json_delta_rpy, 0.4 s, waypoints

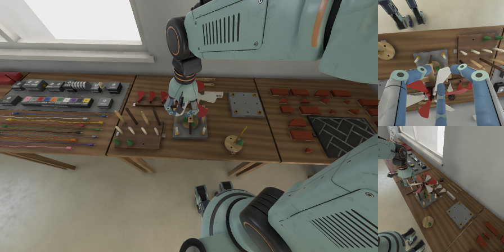R 342 184 288, 3 10 -99, 70 71 9, 44, tips 0 -30 146, 26 15 147, -26 15 146. Base. Camera 41 200 673, 51 -7 -86, -15 -99 0

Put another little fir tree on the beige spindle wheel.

{"arm": {"position": {"x": -0.4, "y": 148.7, "z": -44.4}, "rotation": {"roll": -3.4, "pitch": -0.5, "yaw": 23.6}, "thumb": {"thumb_x": 0.0, "thumb_y": -0.1, "thumb_z": 0.0}, "index": {"index_x": 0.1, "index_y": 0.1, "index_z": 0.0}, "middle": {"middle_x": 0.0, "middle_y": 0.1, "middle_z": -0.1}}}
